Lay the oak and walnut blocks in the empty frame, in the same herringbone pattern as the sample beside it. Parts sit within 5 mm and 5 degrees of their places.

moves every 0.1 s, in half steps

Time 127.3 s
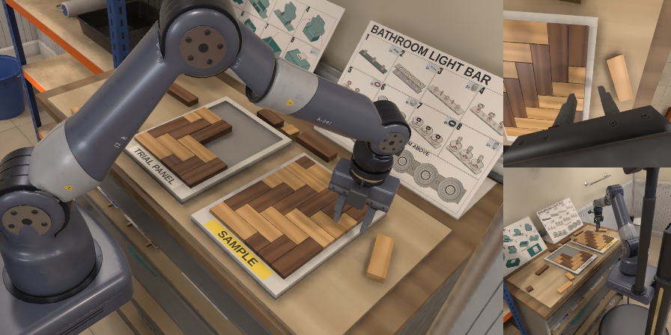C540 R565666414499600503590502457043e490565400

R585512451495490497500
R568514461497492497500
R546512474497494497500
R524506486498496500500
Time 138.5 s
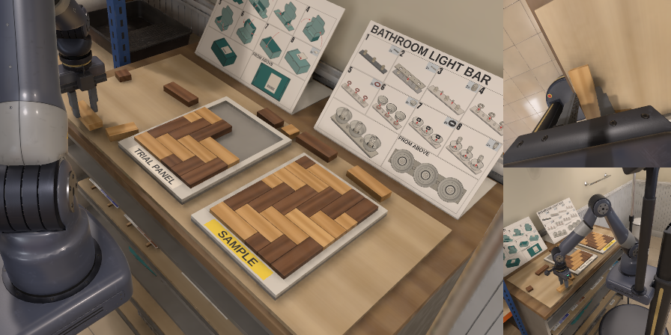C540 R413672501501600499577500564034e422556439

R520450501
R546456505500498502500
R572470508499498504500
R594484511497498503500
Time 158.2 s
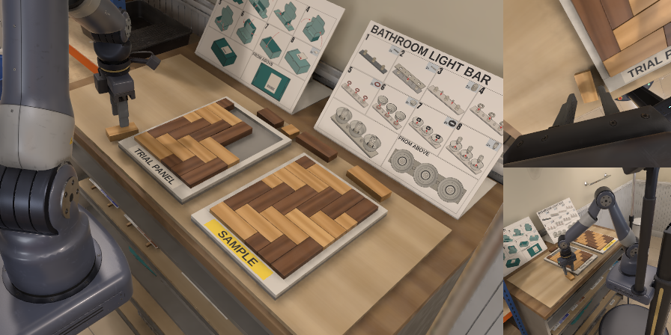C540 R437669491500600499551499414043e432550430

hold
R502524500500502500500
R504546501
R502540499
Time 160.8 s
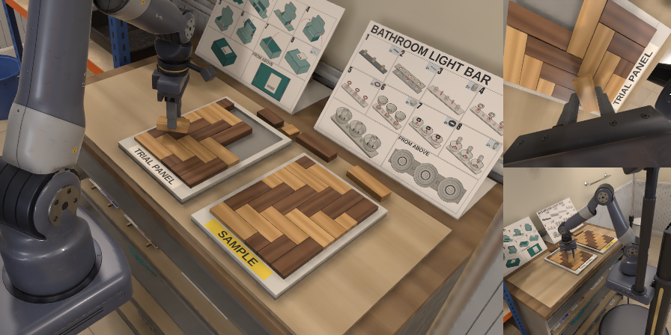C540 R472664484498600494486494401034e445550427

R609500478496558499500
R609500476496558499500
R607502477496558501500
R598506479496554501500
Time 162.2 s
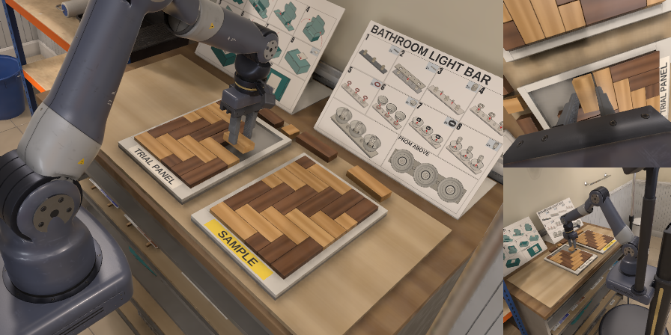C540 R507667477492599492428488432034e466559430

R492520498500498500500
R492524498
R494520499
R495516497
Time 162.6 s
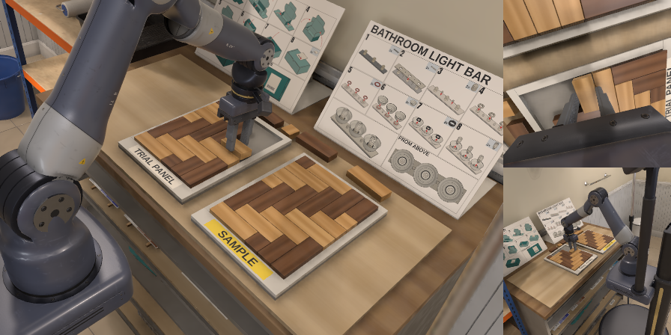C540 R506672477492599491429488431034e467560431

R497514497
hold
hold
hold
R499500498500500500510
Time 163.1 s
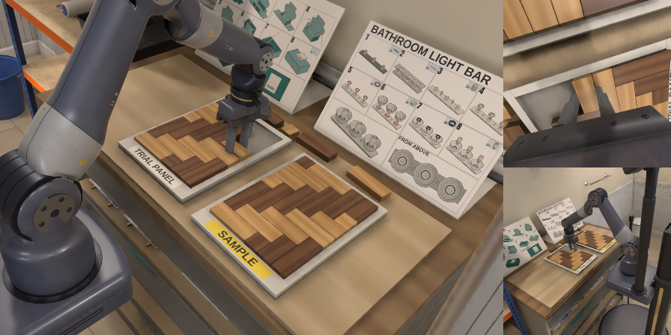C540 R506674477492599492429488431034e467561432

R499500498500500500509
hold
hold
R500490498
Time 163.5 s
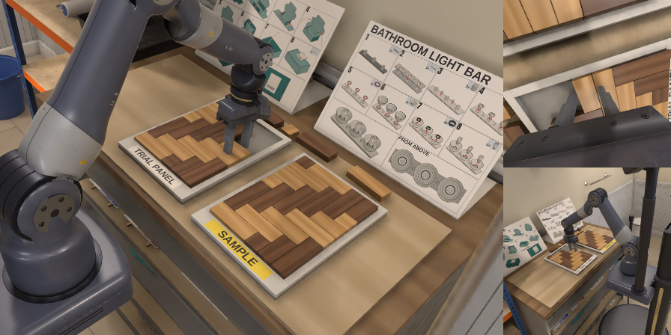C540 R505674477492599491429488431043e467561432

R500476498
R505464497
R511462497
R531470491502502500500
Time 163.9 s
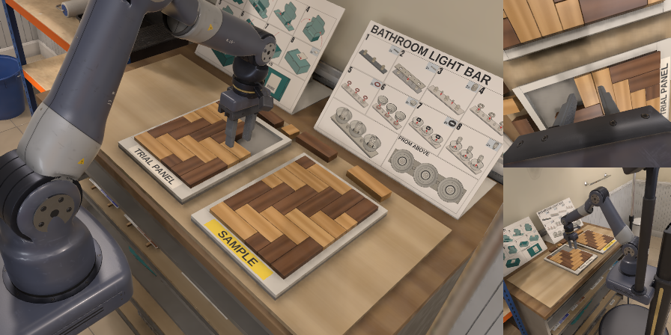C540 R507667477492599492428488431043e466559430

R562486485502504499500
R588496477503504497500
R606500473503504497500
R615500471503504497500
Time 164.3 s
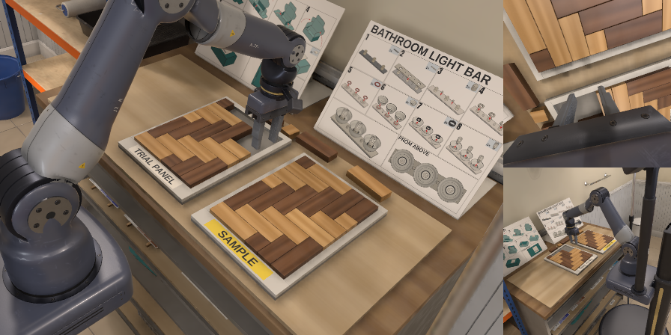C540 R524666473493600494426491433043e474562428

R616500472503504497500
R616498472503506495500
R616498472503506495500
R615500471503504495500
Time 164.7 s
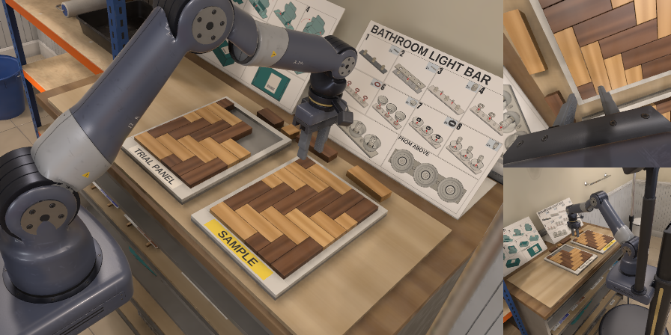C540 R550666467495600496424494436043e487572426

R615500471503504495500
R612504473503504495500
R601510476503504497500
R579514481503504497500
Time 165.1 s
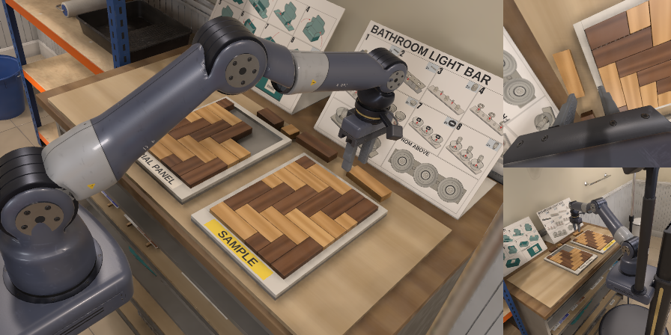C540 R574667461497600499422497438043e501588424

R555512487
R529504493
hold
R500498500500500498500
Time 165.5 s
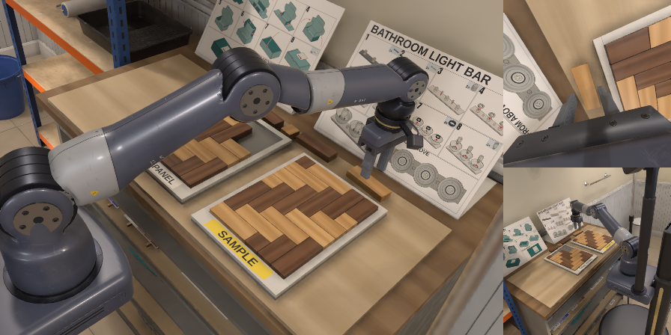C540 R582669459498600500421498439043e506598424

hold
hold
hold
hold
R496498499
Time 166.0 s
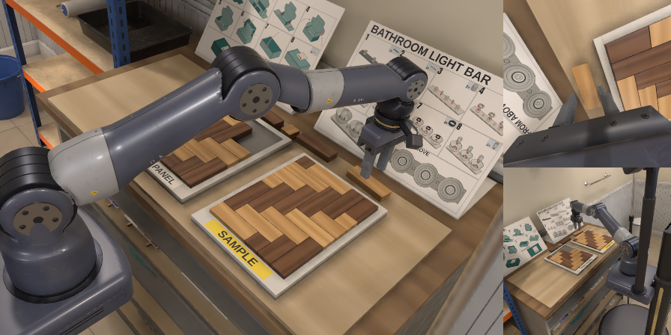C540 R581669459499600500421499439043e506597424

hold
hold
hold
R500522500
R500544500
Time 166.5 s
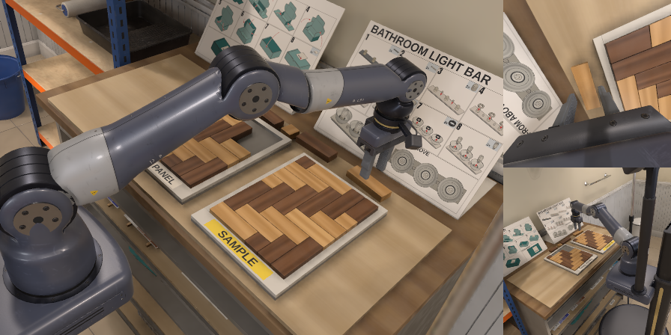C540 R581671459499600500421499439043e506598424

R500540498
R499518498
hold
R498500500
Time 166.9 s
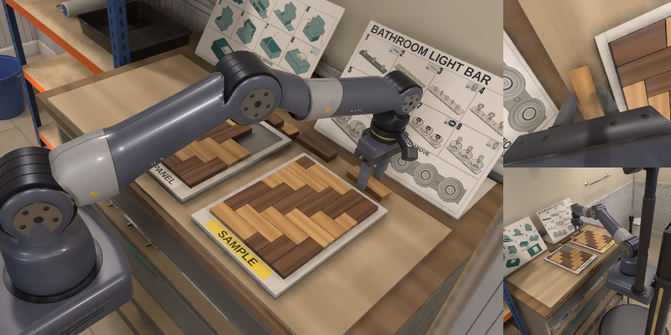C540 R581677459499600500421499439043e506599424

hold
R498498500500500500460
R498498500500500500460
R498498500500500500460
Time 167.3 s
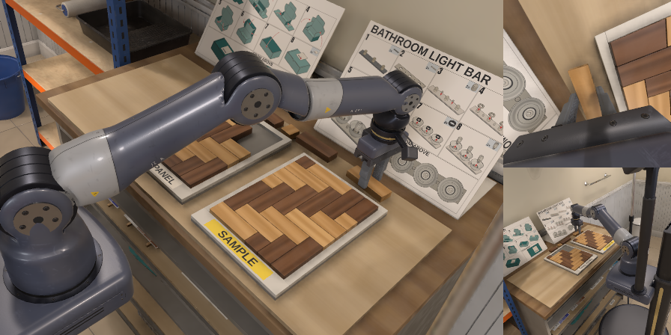C540 R581677459499600500421499439035e507600424

hold
hold
hold
R499484498
R498466500
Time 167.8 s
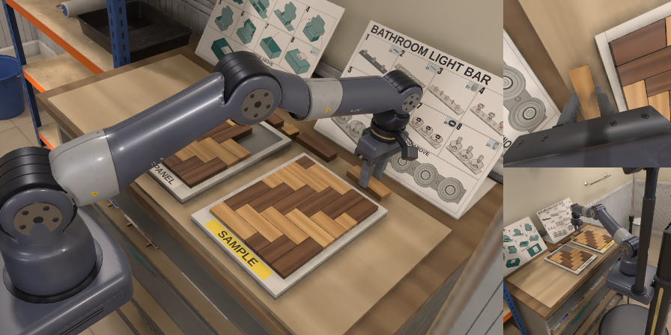C540 R581676459499600500421499439034e506599424

R493450504
R483446512
R461456525500498500500
R438470542498496501500
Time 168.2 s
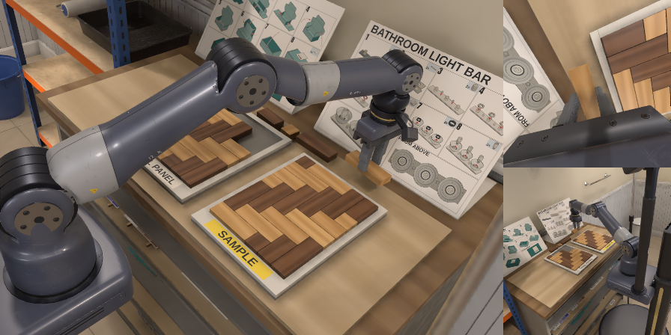C540 R579667461499600500421499439034e503593425

R417484558497496503500
R410494564497496503500
R403496566497496503500
R403498566497496503500
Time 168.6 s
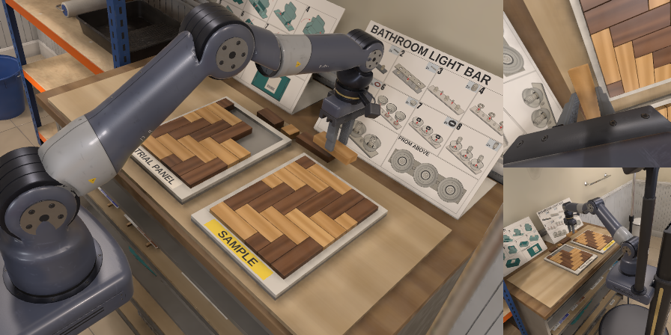C540 R559664476497600497423496436034e493582431

R402498568499496504500
R405498567499496504500
R405498567497496503500
R405498567497496503500
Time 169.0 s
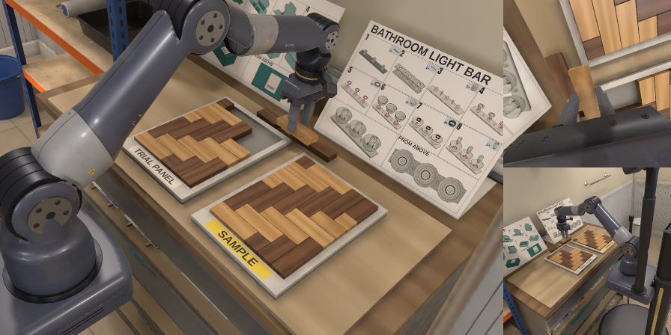C540 R538664491495600495425493434034e483577439

R405498567497496503500
R405500567499496504500
R414506561499496504500
R425512551
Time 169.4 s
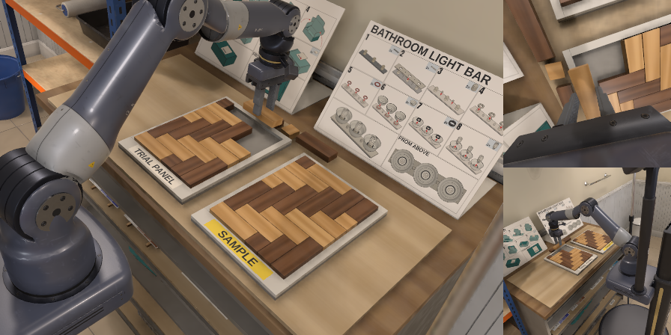C540 R521665504493600493427490432034e474576446

R448512536498498501500
R466508522
R485504509
R496500501
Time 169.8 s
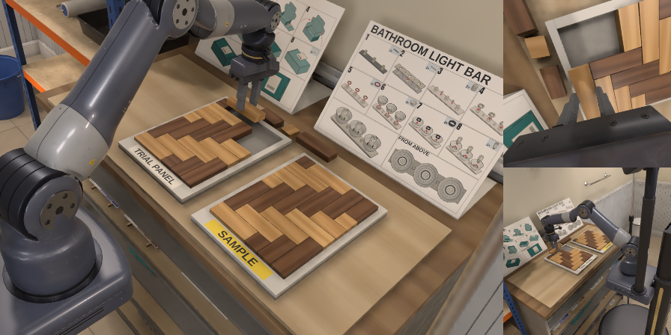C540 R510667512492599491428488431034e470578450

hold
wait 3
R501498496
R501498494
hold
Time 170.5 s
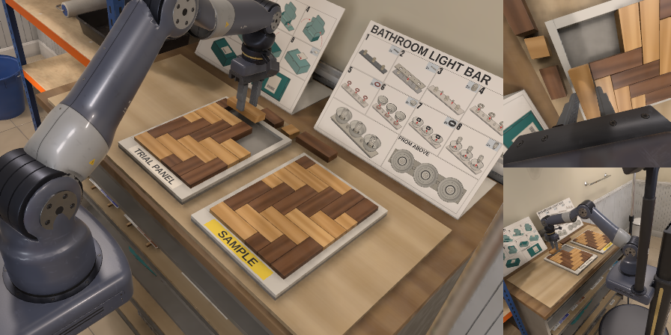C540 R510667511492599492428489431034e470578450

hold
R500498498
hold
R498508500500500502500
R494518499
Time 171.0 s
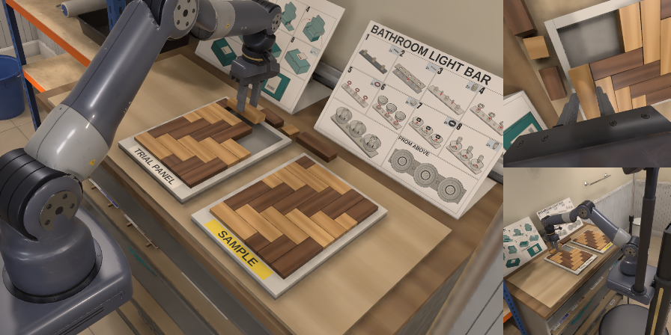C540 R510669511491599491428488431034e471578450

R494522499
R494520499
R496518499
R496514499
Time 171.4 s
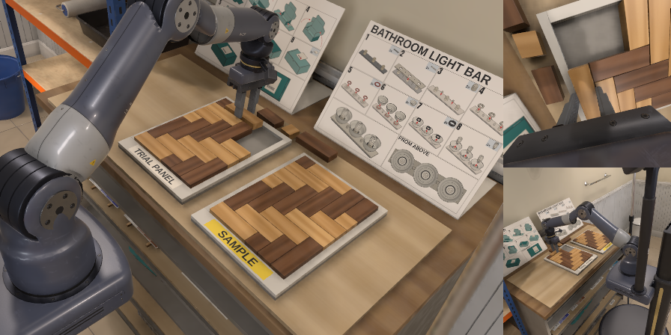C540 R509673512491599491429488431034e471580451

hold
R499500498
hold
hold
R500498498500500500510
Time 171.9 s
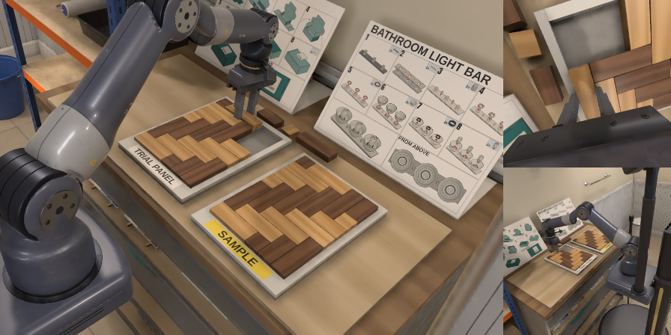C540 R509674511491599491428488431034e471580451

R500498498500500500509
hold
hold
R499496498
R499484498
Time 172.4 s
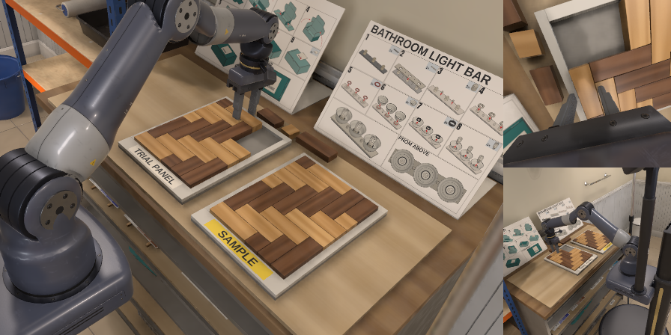C540 R509674512491599491428488431043e471580452

R501468496
R508462494
R517466488502500500500
R543478478502500499500
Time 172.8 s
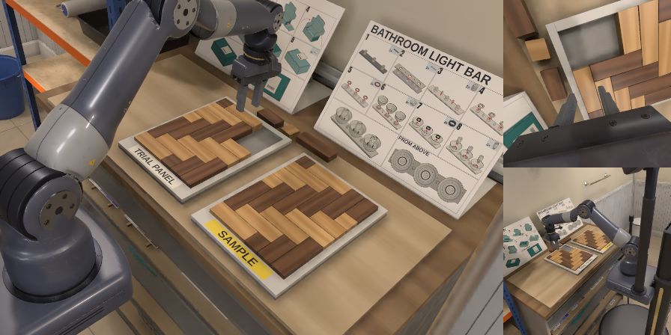C540 R512666510491599492428488431043e471578449

R566490467503500497500
R589498457505500495500
R601498449505500495500
R604498446505500495500
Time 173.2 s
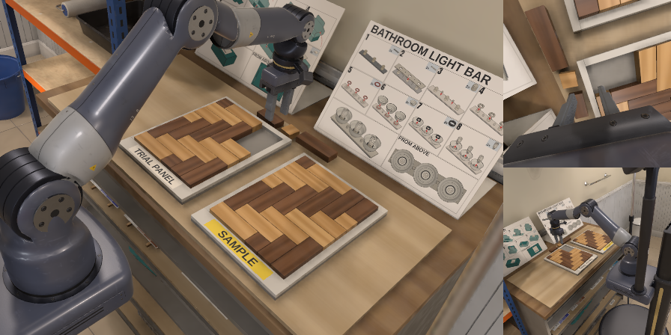C540 R532666501494600495428493431043e479579445

R604500446506500493500
R597508452506500493500
R582512461
R559514470503500497500
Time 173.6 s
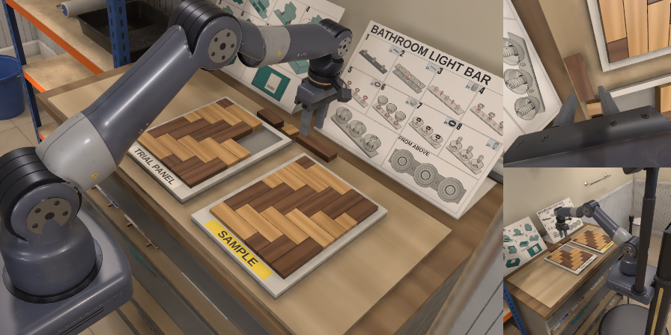C540 R551668491497600499428497431043e489585440

R536510480
R515502489
hold
hold
hold
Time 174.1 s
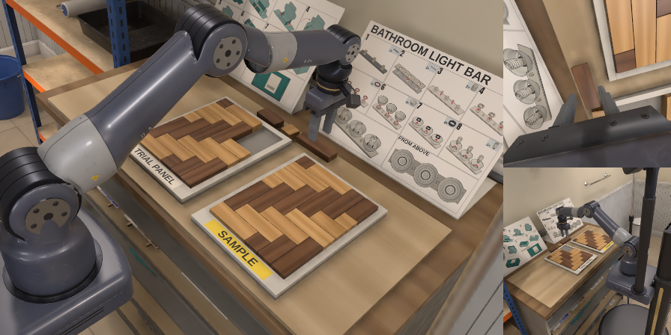C540 R555669490499600499428499431043e491587438

hold
hold
R498500500
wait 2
R498498500
hold
R498502500
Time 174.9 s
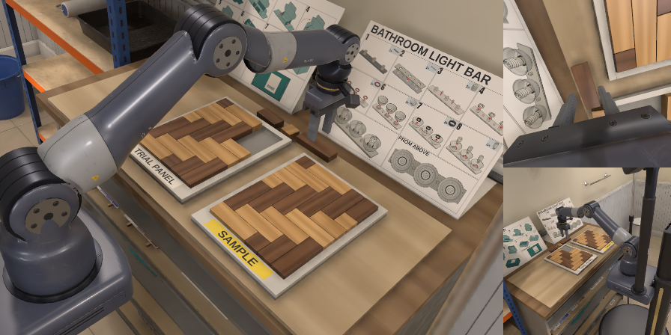C540 R554669490499600499428499431043e491587438

R499522498
R500542498502500499500
R500536498
R500516498
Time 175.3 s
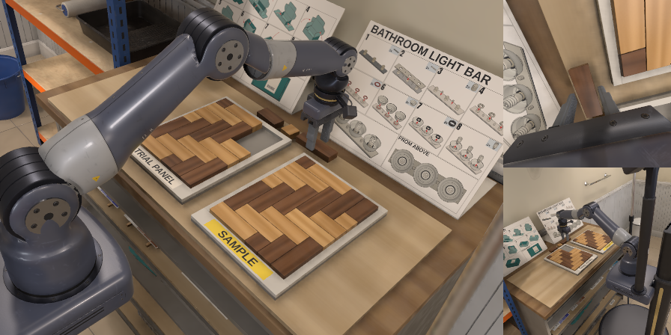C540 R554676490499600500428500431043e492589439

hold
hold
R499498498500500500460
R499498498500500500460
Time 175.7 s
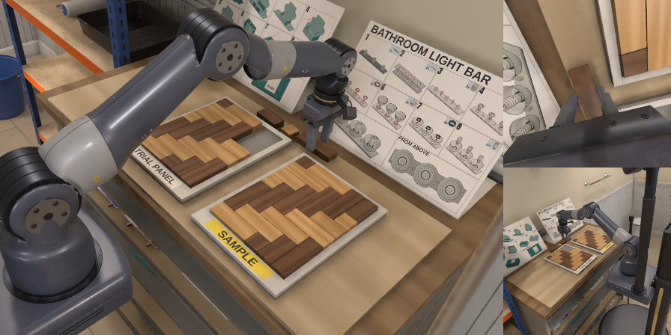C540 R554677490499600500428500431037e492589439

R498500500500500500460
hold
hold
hold
R500484498
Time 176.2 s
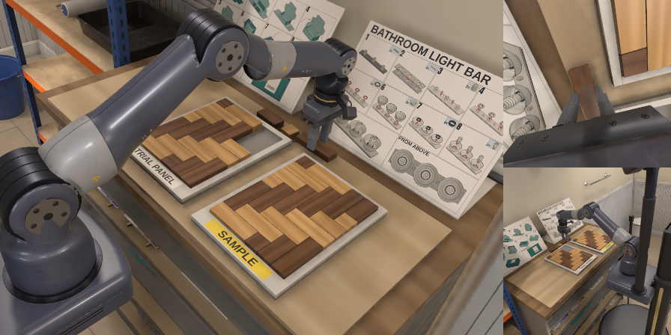C540 R554677490499600500428499431034e492589439

R499466498
R496452499500496500500
R490446499500490498500
R480456499500476498500
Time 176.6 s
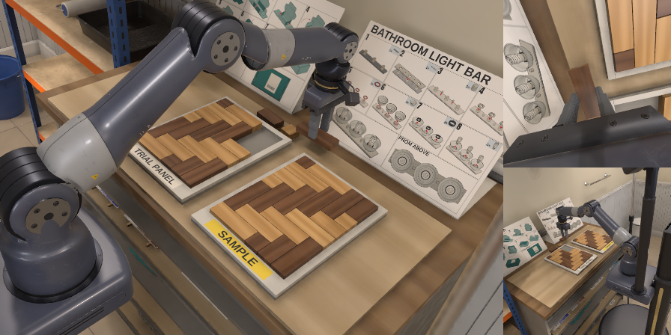C540 R553667490500600500432500427034e490585438

R467470500500462498500
R456486501502450499500
R450494502502444499500
R451498500502442500500
